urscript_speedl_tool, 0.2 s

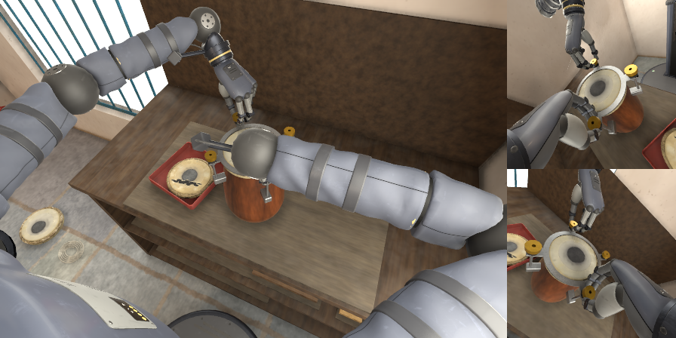R 9 495 356, -1 100 0, 31 0 95, 19, tips 15 29 124, 24 62 125, 7 64 125, -10 42 56, -22 42 51. L -63 495 547, 1 100 -1, -67 1 74, 19, tips 13 -30 124, 23 -64 125, 6 -63 125, -11 -42 56, -22 -42 51. Base. Camera 789, -3 80 60, 100 4 0

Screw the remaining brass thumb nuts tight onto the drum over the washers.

speedl(in_tool([-0.001, -0.003, 0.000, 0.00, 0.00, 0.84]), a=5) # right
rq_move(244) # right
set_thumb([0.000, 0.000, 0.000]) # right
set_index([0.000, 0.000, 0.000]) # right
set_middle([0.000, 0.000, 0.000]) # right
set_ring([0.000, 0.000, 0.000]) # right
set_little([0.000, 0.000, 0.000]) # right
speedl(in_tool([-0.004, -0.002, -0.004, -0.02, 0.01, 0.83]), a=5) # left
rq_move(243) # left
set_thumb([0.000, 0.000, 0.000]) # left
set_index([0.000, 0.000, 0.000]) # left
set_middle([0.000, 0.000, 0.000]) # left
set_ring([0.000, 0.000, 0.000]) # left
set_little([0.000, 0.000, 0.000]) # left
set_base([0.000, 0.000, 0.00])
